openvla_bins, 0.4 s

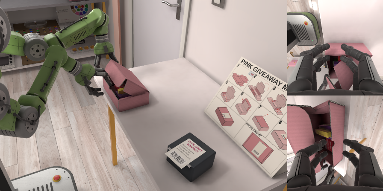R -178 -42 1118, 61 42 67, -66 73 14, 42, tips 19 -29 147, 18 29 146, -18 29 147, -18 -30 146. L -180 -118 1231, 11 93 36, 91 -24 34, 28, tips 18 22 147, 18 -22 147, -18 -22 146, -18 23 147. Base. Camera 1434, 2 -82 -58

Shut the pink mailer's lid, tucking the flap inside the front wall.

145 126 136 125 125 132 85 128 128 128 128 128 128 128 128 128 128 129 128 128 128 128 128 128 128 57 128 128 128 128 128 128 128 128 128 128 128 128 128 128 128
